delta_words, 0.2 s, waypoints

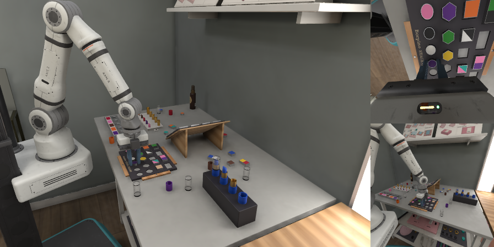R -200 544 862, 0 100 0, 90 0 43, 22. Base. Camera 567, 0 40 92, 100 -1 0

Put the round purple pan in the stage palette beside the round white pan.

R down 3 tipaway 0 close 4 B500500500
